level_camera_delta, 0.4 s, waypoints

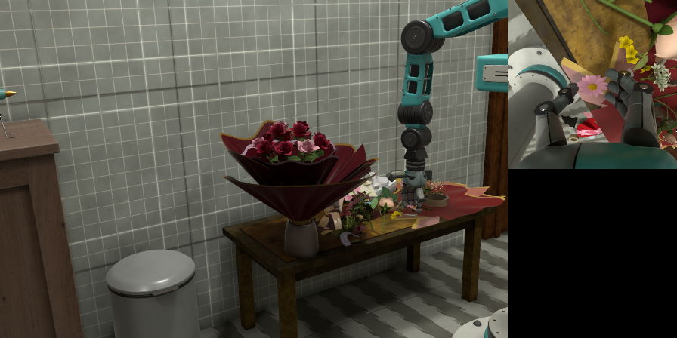R 490 548 1498, 0 100 0, -13 0 99, 40, tips 0 -27 122, 19 25 123, 0 28 123, -19 25 123. Camera 604, -1 25 97, 100 6 0

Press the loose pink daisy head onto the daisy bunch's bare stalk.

R499498500500500500496t500501500i500501500m500496500r500500500
